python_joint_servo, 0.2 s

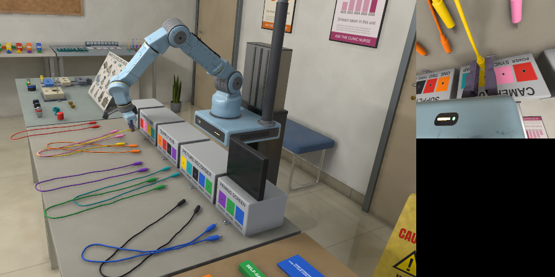R joints -15 50 -22 97 6 61 148, 555 2 63, -25 2 -97, -6 -100 0, 11. Torso joints 557. Base. Camera 1022 1463 630, -48 -80 -37, -87 49 7
arm.servo_j([-0.258, 0.874, -0.392, 1.698, 0.098, 1.068, 2.588])
arm.gripper.move(0.011)
torso.move(0.557)
base.move(0.000, 0.000, 0.000)

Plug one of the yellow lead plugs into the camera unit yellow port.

arm.servo_j([-0.296, 0.842, -0.384, 1.784, 0.115, 1.000, 2.581])
arm.gripper.move(0.000)
